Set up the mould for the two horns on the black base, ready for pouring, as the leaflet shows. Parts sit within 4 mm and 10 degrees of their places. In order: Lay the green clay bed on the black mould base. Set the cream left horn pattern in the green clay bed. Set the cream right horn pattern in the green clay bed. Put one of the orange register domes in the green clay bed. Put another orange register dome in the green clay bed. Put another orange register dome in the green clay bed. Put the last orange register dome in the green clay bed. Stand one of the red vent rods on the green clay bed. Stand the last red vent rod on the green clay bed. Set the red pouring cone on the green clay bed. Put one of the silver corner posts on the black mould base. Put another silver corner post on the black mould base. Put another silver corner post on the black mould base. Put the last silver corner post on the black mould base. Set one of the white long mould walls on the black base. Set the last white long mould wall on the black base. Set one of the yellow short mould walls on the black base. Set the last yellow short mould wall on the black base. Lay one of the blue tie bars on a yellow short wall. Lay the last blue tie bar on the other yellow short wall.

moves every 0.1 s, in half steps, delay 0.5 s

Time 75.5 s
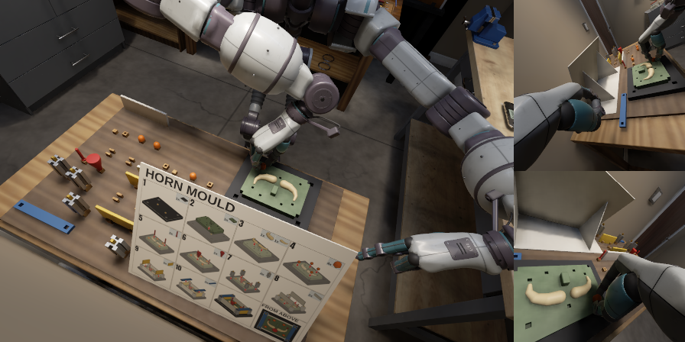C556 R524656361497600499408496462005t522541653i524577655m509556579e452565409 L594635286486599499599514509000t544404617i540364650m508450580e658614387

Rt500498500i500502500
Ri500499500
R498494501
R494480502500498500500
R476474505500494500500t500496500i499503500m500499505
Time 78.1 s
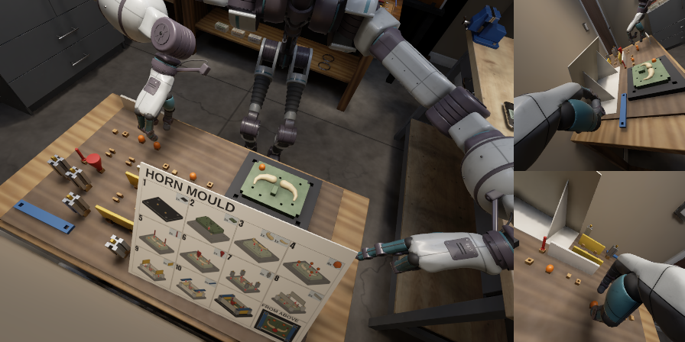C556 R443653382498600498452497412016t521533653i523584655m509554592e381596499 L594635286486599499599514509000t544404617i540364650m508450580e658614387

R498502501
hold
hold
hold
hold
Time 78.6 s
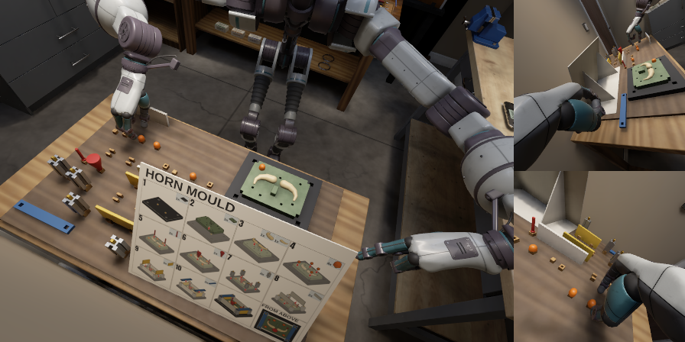C556 R429658386499600497461497408016t521533653i523584655m509554592e380602511 L594635286486599499599514509000t544404617i540364650m508450580e658614387

hold
R502518499
R502534499
R500538500
R500526500
R500514500
hold
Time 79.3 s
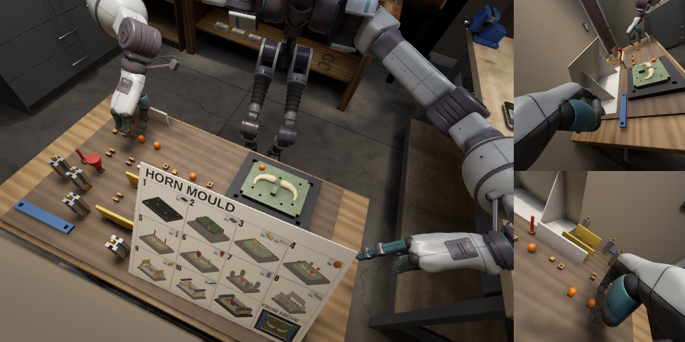C556 R429658386499600497461497408016t521533653i523584655m509554592e380602511 L594635286486599499599514509000t544404617i540364650m508450580e658614387

hold
Rt500501500i500498500
Rt500505500i500495500
hold
Ri500495500
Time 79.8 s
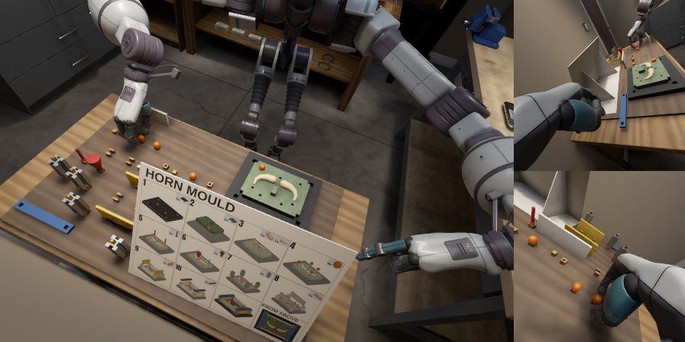C556 R430665386499600497461497408016t521533653i523584655m509554592e380603510 L594635286486599499599514509000t544404617i540364650m508450580e658614387

Rt500504500i501495500
Ri501495500
Rt500503500i501495500
Rt500504500i500500499
Rt500504500i500501499
Rt500501500i500496499
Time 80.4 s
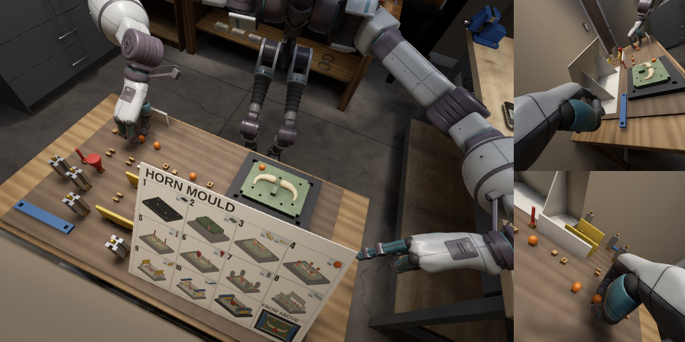C556 R430665386499600497461497408008t521538653i523578655m509554592e380603511 L594635286486599499599514509000t544404617i540364650m508450580e658614387

Rt500505498i501489498m500500498
Rt501510496i502484496m500499496
R500498500t502512496i503484495
R501488502t501512496m500500496
R504472501m500500496
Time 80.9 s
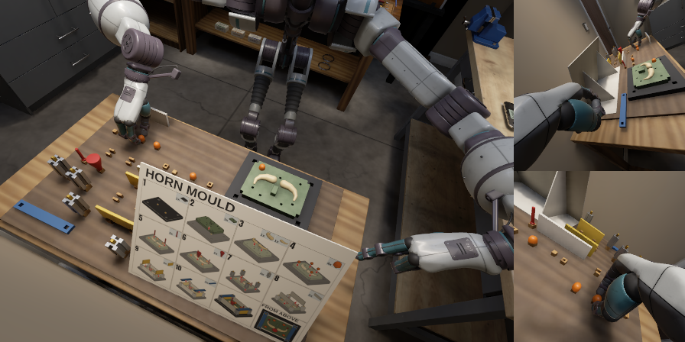C556 R430665386499600497461497408004t521541653i524578655m509554592e380603510 L594635286486599499599514509000t544404617i540364650m508450580e658614387

R517456495m500500496
R535444483m500500496e502472466 Le500500500
R560448469e506458436
R579456457t502513497m500500496
R592472453501500502500
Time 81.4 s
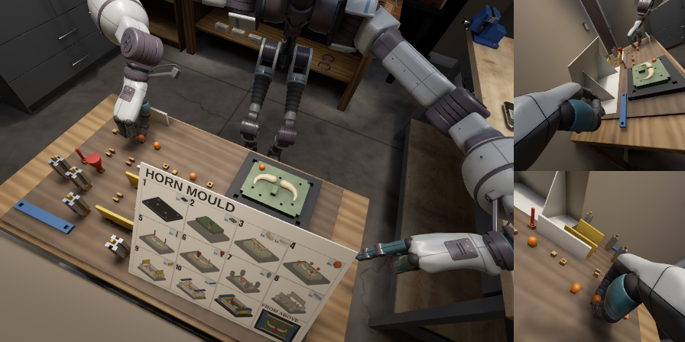C556 R430663386499600497461497408002t521541652i524574655m509554587e380603511 L594635286486599499599514509000t544404617i540364650m508450580e658614387

R596480450m500500497
R596488452m500501498e530456391
R596490452e535456393
R596492452e541464394
R598498451e545470394
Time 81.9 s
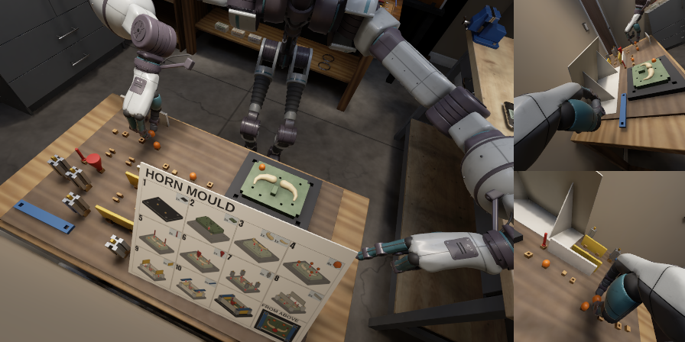C556 R445651378499600497461497408002t521541653i525574655m509554581e382594493 L594635286486599499599514509000t544404617i540364650m508450580e658614387

R598500451e552470396
R596500452498498499500e560474400
R596500452e565478403
R596500452e568480406
R596502452
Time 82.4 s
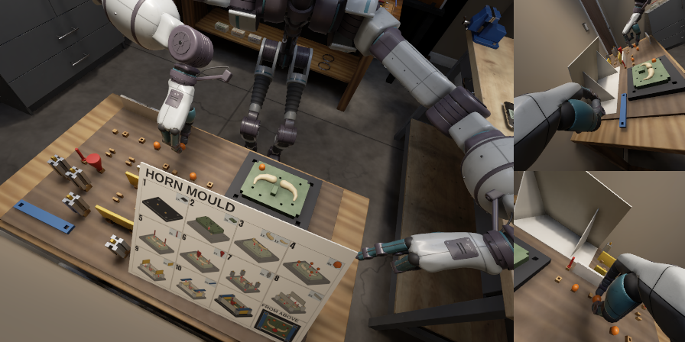C556 R467649366498600497461497408003t521541653i525574655m509555580e389585470 L594635286486599499599514509000t544404617i540364650m508450580e658614387

R596504452
R596506452
R594508453e584494420
R587510457e581496429
R577514464e571498443
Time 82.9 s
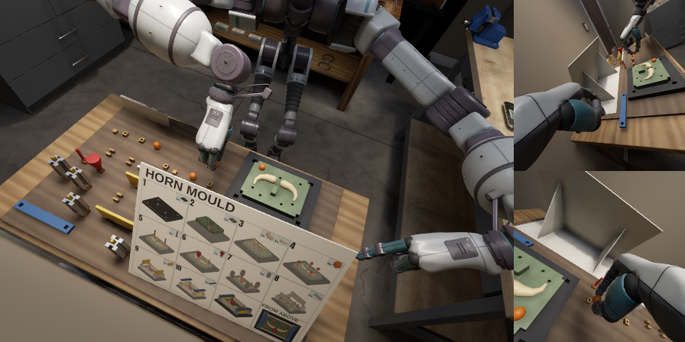C556 R494649352499600497462497408003t521541653i525574655m509555580e408578439 L594635286486599499599514509000t544404617i540364650m508450580e658614387

R555516473e549506460
R535518483
R516510491
hold
Rt503513496i501487496m500501499
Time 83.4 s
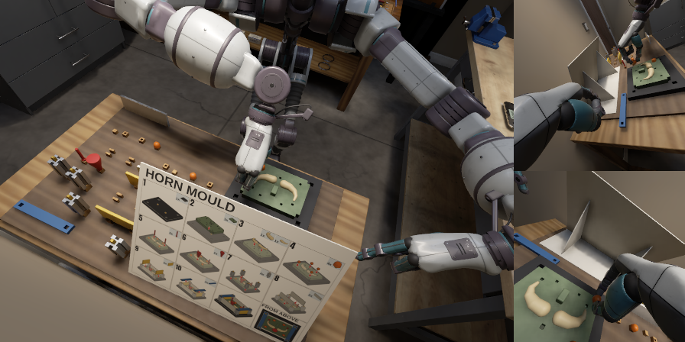C556 R517652340499600497462497408003t521541653i525574655m509555580e428577420 L594635286486599499599514509000t544404617i540364650m508450580e658614387

hold
hold
hold
hold
R498500499
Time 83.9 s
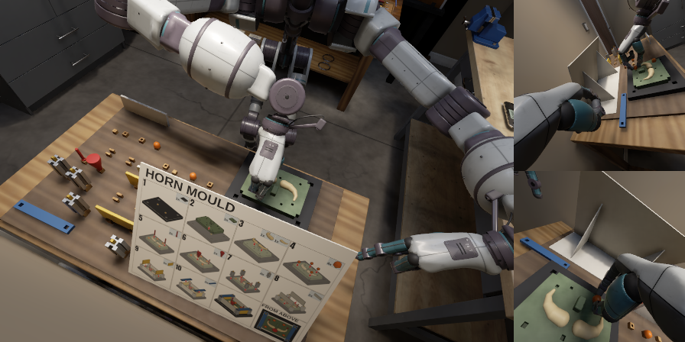C556 R522654338499600497462496408003t521541653i525574655m509555579e432578416 L594635286486599499599514509000t544404617i540364650m508450580e658614387

R497502497
R497506497
R499508498
R500508500
R500508500
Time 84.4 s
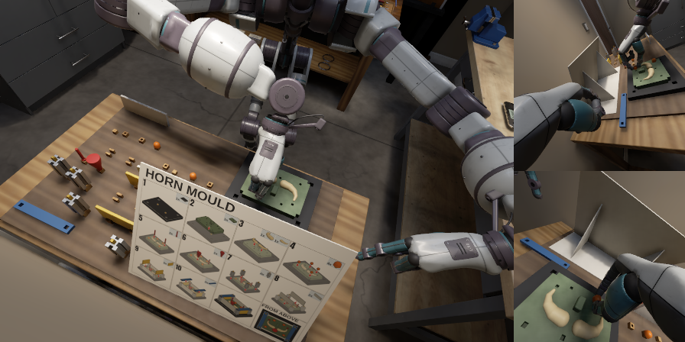C556 R522654338499600496462496408003t522542653i524574655m509556579e432578416 L594635286486599499599514509000t544404617i540364650m508450580e658614387

R500508500
hold
hold
hold
hold
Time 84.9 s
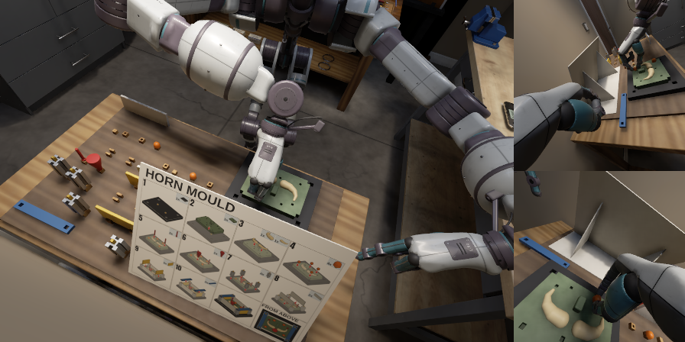C556 R522656337499600497462496408003t522542653i524574655m509556579e432579416 L594635286486599499599514509000t544404617i540364650m508450580e658614387

hold
Rt501506498i501493498
Rt499500500i500499500
Rt500499500i500501500
hold
Rt501500500i500501500
Rt501499500i500501500
Rt500495500i499505500m500500501
Rt500494500i499506500m500501504
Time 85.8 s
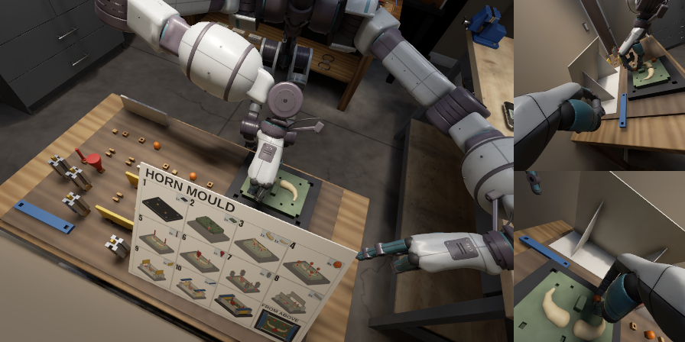C556 R522656337499600496462496408005t521540653i524575655m509556579e432580416 L594635286486599499599514509000t544404617i540364650m508450580e658614387

Rt499496500i499504500m500499508
Rm500498510
R493490504m500499506
R482474510
R458466521t500498500i500502499m500500503
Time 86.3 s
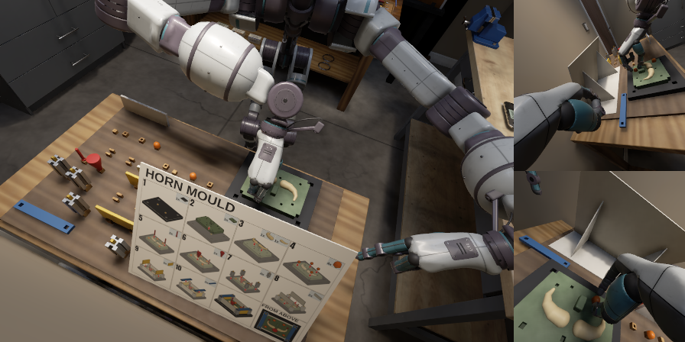C556 R522656337499600496462496408010t522537653i523579655m509556579e432580416 L594635286486599499599514509000t544404617i540364650m508450580e658614387

R433472535m500499504
R411484546i500502500
R404494550e419500577
R404500550e424502580
R406500549e427508583
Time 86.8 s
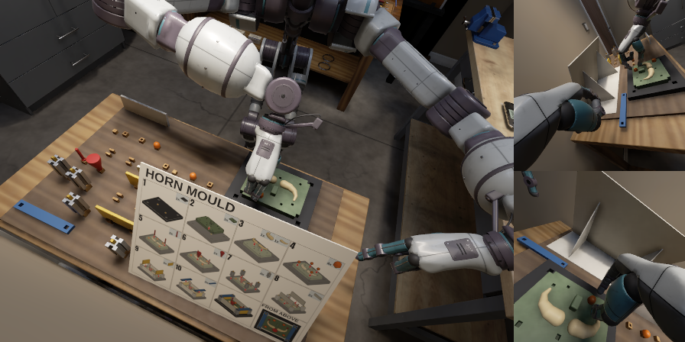C556 R518652339499600496462496408014t521534653i523582655m509555589e428578420 L594635286486599499599514509000t544404617i540364650m508450580e658614387

R406500547e428516587
R406500549e435516589
R404500548e439516594
R404502550
R406502549
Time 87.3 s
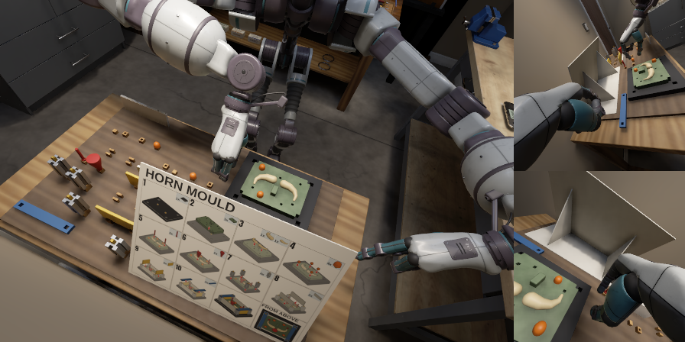C556 R497650351499600496462496408016t521532653i523584655m509554592e412578435 L594635286486599499599514509000t544404617i540364650m508450580e658614387

R406504549
R404508548502502501500e456530603
R404512550e464530603
R411514546e468532602
R421522543
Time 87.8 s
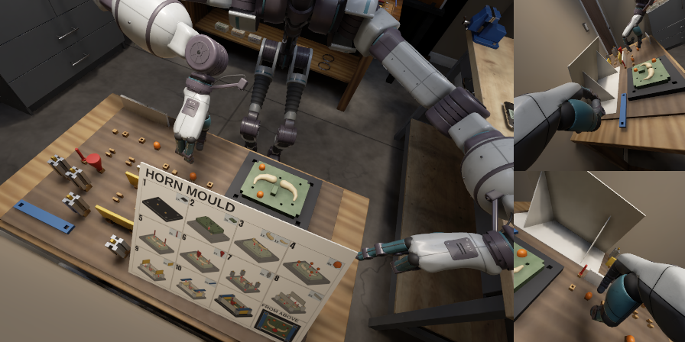C556 R471650365499600496462496408016t521532653i523584655m509554592e392584465 L594635286486599499599514509000t544404617i540364650m508450580e658614387

R440526531
R462532520
R481524508
hold
hold
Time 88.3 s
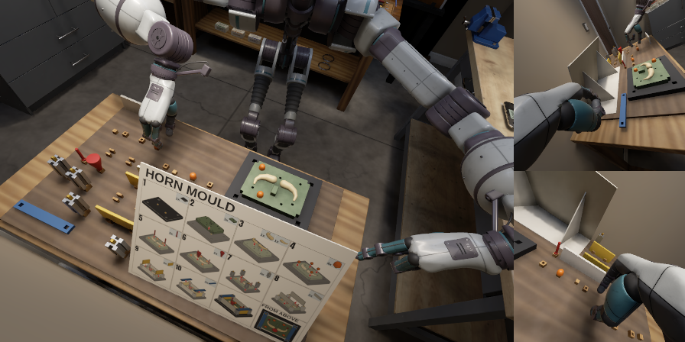C556 R447654377499600496461496408016t521532653i523584655m509554592e383593491 L594635286486599499599514509000t544404617i540364650m508450580e658614387

hold
hold
hold
hold
hold
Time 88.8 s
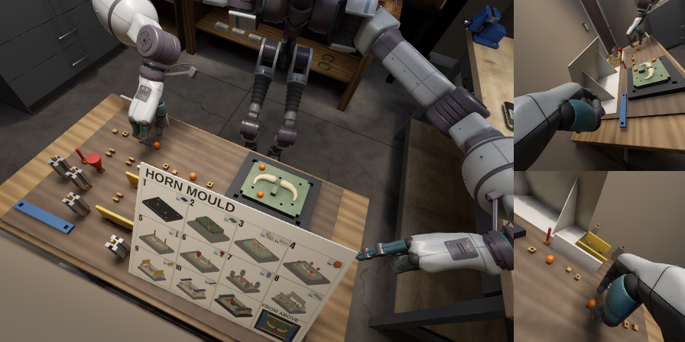C556 R442658380499600497461497408016t521532653i523584655m509554592e381597497 L594635286486599499599514510000t544404617i540364650m508450580e658614387

R500518500
R500536500
R500538500
R500526500
R500512500
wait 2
Rt500502500i500498500
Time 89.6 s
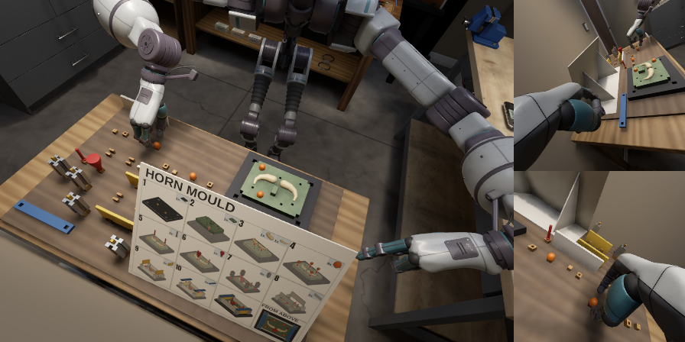C556 R442662380499600497461497408016t521532653i523584655m509554592e381598497 L594635286486599499599514509000t544404617i540364650m508450580e658614387

Rt500505500i500494500
Rt500505500
Rt500505500i501494500
Rt500504500i501494500
Rt500504500i501494500
Rt500504500i500499500
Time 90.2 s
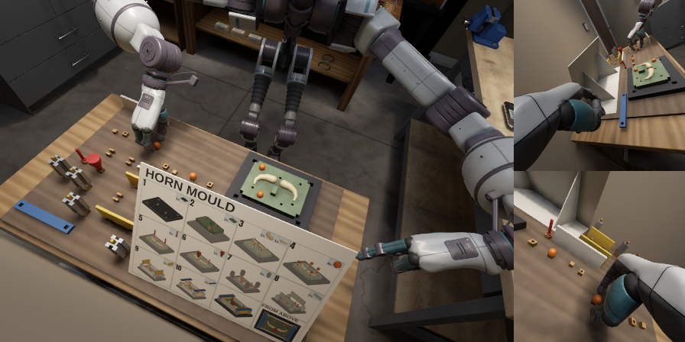C556 R442665380499600497461497408015t521533653i523583655m509554592e381599497 L594635286486599499599514509000t544404617i540364650m508450580e658614387

Rt500504500
R501502502t500502499i501494498
Rt501507498i502488497m500500497
Rt501511496i503483495m500499496
Rt501512496i502483495
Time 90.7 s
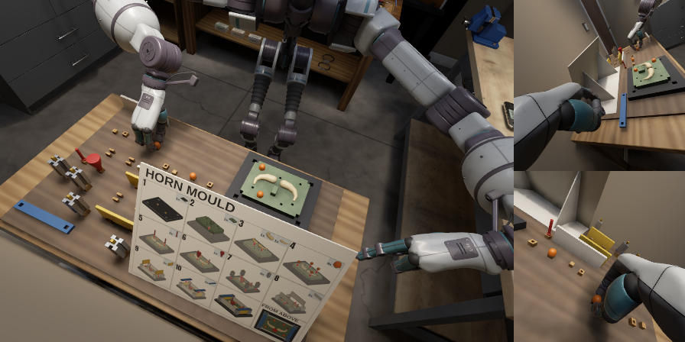C556 R442665380499600497461497408005t521540653i524576656m509554592e381599497 L594635286486599499599514509000t544404617i540364650m508450580e658614387

R501498502t501512496i502484495m500500496
R501488502m500500496
R504474499m500500496
R517452493m500500496e504478486
R533438486e509466466
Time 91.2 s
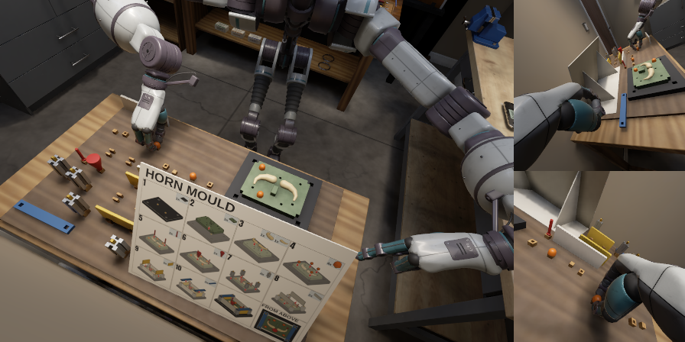C556 R442665380499600497461496408002t522541653i524574655m509553589e381599497 L594635286486599499599514509000t544404617i540364650m508450580e658614387

R560440471t501514496m500500496e516456435
R582454459
R596468450
R599478449t502514496m500501498
R599486449e549460387
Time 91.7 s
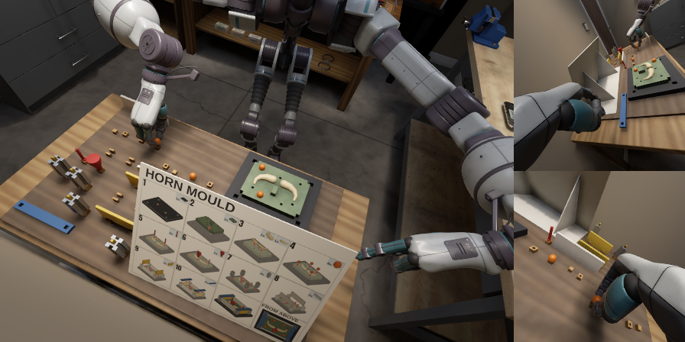C556 R445657379499600497461496408002t521541653i524573655m509554583e382595494 L594635286486599499599514509000t544404617i540364650m508450580e658614387

R600488451e555460391
R600492451m500502499e562464394
R601494448e565472397
R601498448e567476403
R600500451e575482404
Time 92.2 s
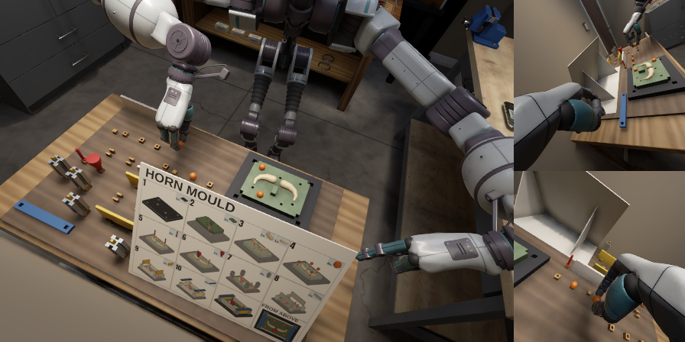C556 R468649367499600497461497408003t521541653i524573655m509554579e391584467 L594635286486599499599514509000t544404617i540364650m508450580e658614387

R600500451e577484410
R600500451e579488416
R600500451e583490421
R600502451e586496424
R600502451e585498430
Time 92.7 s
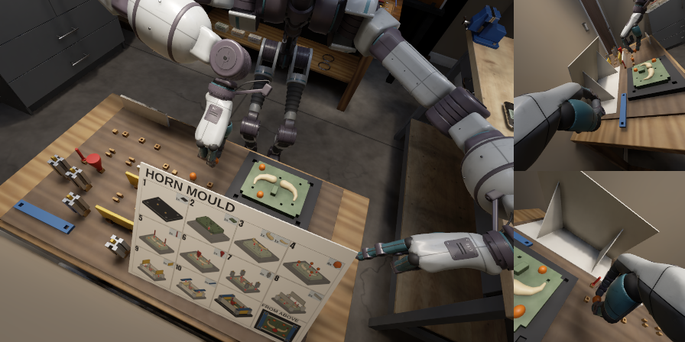C556 R494647353499600498461497408004t521541653i524573655m509556578e408577440 L594635286486599499599514509000t544404617i540364650m508450580e658614387

R599502449e589496435
R591512456
R578520462
R551530474
R527530486
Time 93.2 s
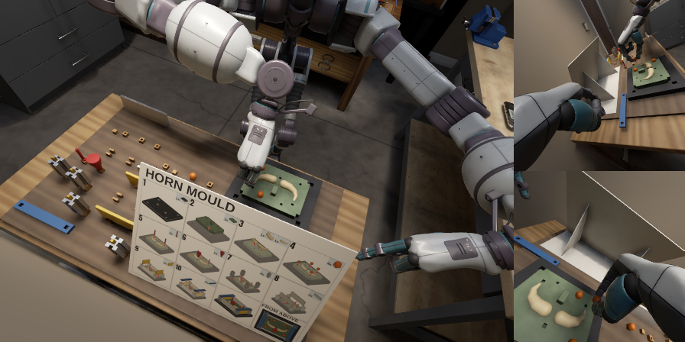C556 R517648342498600498461497408004t521541653i524573655m509556578e425575423 L594635286486599499599514509000t544404617i540364650m508450580e658614387

R507520496
R500508500498500499500
hold
hold
hold
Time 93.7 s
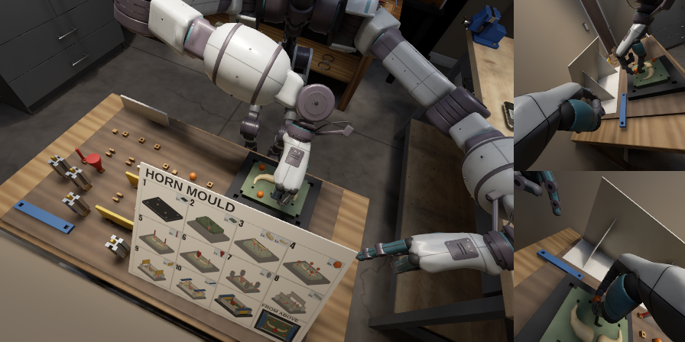C556 R537653331498600498461497408004t521541653i524573655m509556578e446577408 L594636286486599499599514509000t544404617i540364650m508450580e658614387

hold
hold
R500500500
R499502498
R498504494500498500500
R498506494
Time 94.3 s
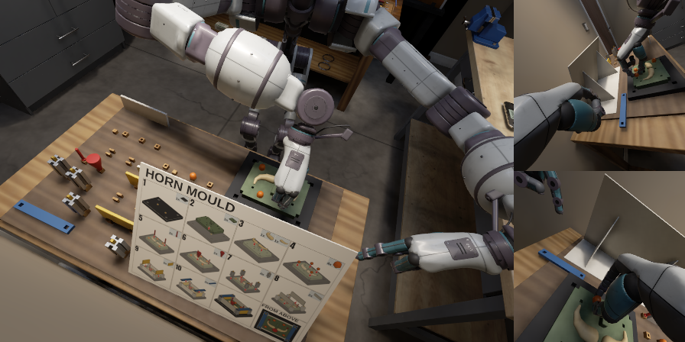C556 R537654331499600497461496408004t521541653i524573655m509556578e446578408 L594635286486599499599514509000t544404617i540364650m508450580e658614387

R499508498
R500510500
R501510502
R500506500
hold
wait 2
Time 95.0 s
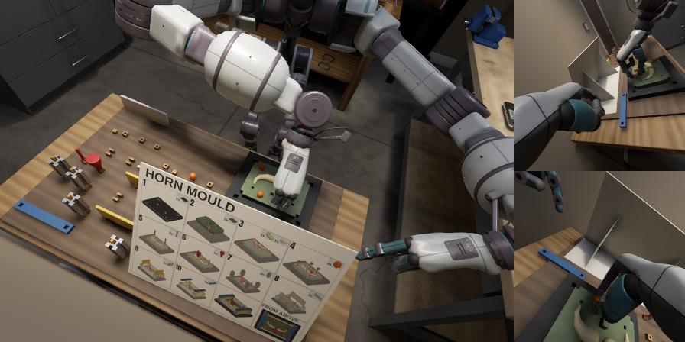C556 R536656331499600497462496408004t521541653i524573655m509556578e446579408 L594635286486599499599514509000t544404617i540364650m508450580e658614387

hold
Rt501507498i501493498
Rt501500500i500499500
Rt500499500i500501500
hold
Rt500499500i500501500
Rt500499500
Rt500495500i499505500m500500501
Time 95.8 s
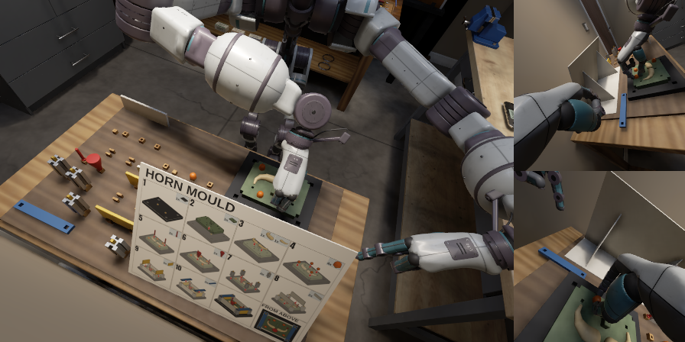C556 R536656331499600497462497408004t521540653i524573655m509556578e446579408 L594635286486599499599514509000t544404617i540364650m508450580e658614387

Rt500494500i499507499m500501504
Rt500493500i499506499m500500506
Rt500494500i500503500m500498510
R496488501m500499506
R487466506500498500500
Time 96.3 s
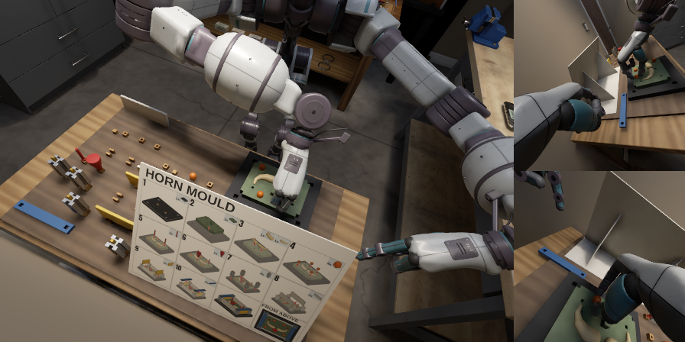C556 R536656331499600497462497408007t521538653i524576655m509556578e446579408 L594635286486599499599514509000t544404617i540364650m508450580e658614387

R466454512500494500500i499502500m499500503
R434462522500488500500t500502501m499500503
R409480532500484500500e410492561
R396492536500484500500t500502500m500500502e395496576
R394498536502482499500m500500502
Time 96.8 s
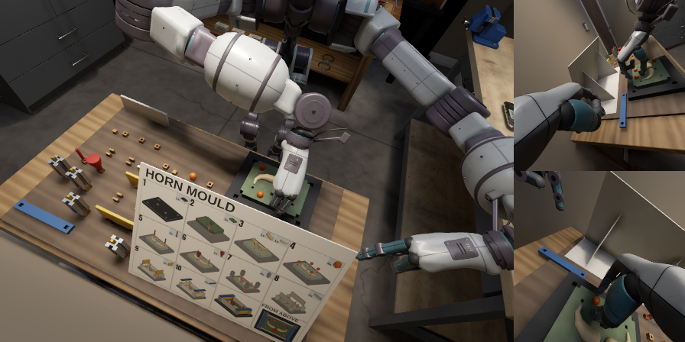C556 R536655331499600497462497408018t521530653i523582655m509555588e445578409 L594635286486599499599514509000t544404617i540364650m508450580e658614387

R394502536502482499500
R396500536502482499500m500500501
R396502538502482499500i500499500e411520594
R395506538500482500500e419520598
R394512536500482500500e426522600
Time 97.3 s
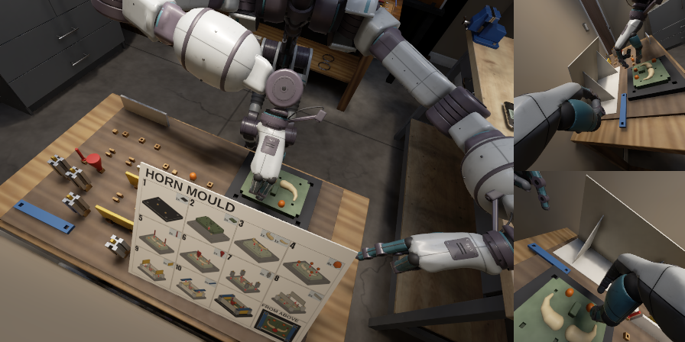C556 R517648338499600496473496404017t521532653i523584655m508555591e422576425 L594635286486599499599514509000t544404617i540364650m508450580e658614387

R402522534502484499500
R415532530502486499500
R437540521502488499500
R462540512
R483530505500498500500
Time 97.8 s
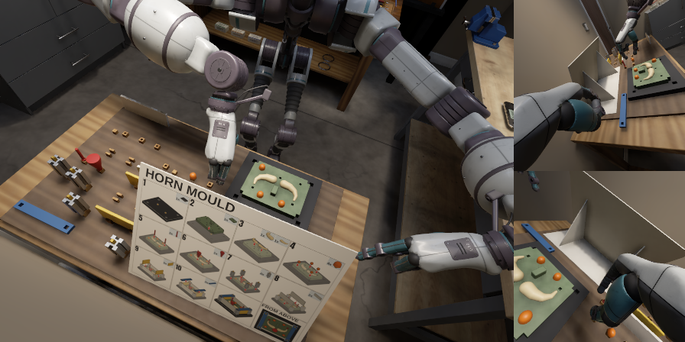C556 R493649347499600496488496401017t521532653i523584655m508555592e404581444 L594635286486599499599514509000t544404617i540364650m508450580e658614387

hold
hold
hold
hold
hold
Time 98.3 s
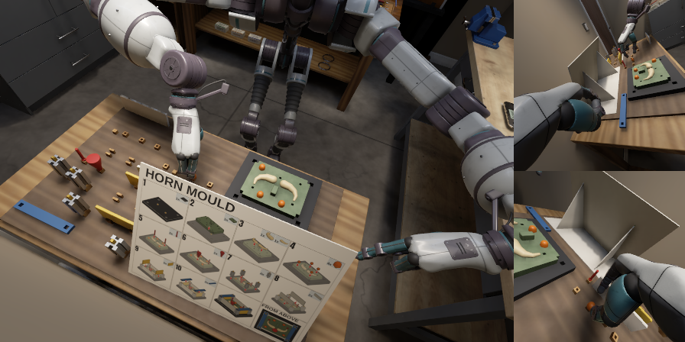C556 R474656354500600497499497400017t521532653i523584655m508555592e392589463 L594635286486599499599514509000t544404617i540364650m508450580e658614387

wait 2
R499518498
R501536498e502506493
R499538498
R501526498
R500514500
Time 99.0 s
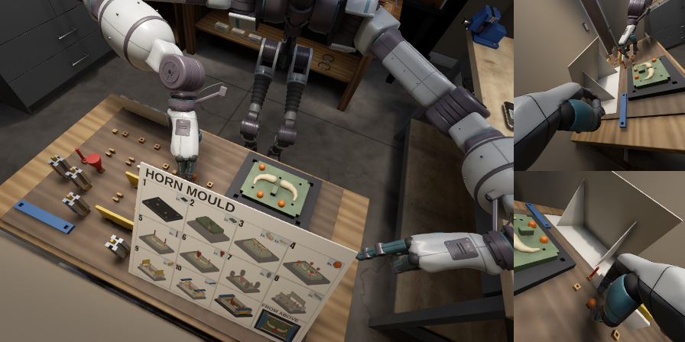C556 R473658354500600496499496400017t521532653i523584655m508555592e392590463 L594635286486599499599514509000t544404617i540364650m508450580e658614387

hold
hold
Rt500501500i500497500
Rt500504500i501494500
Ri501494500
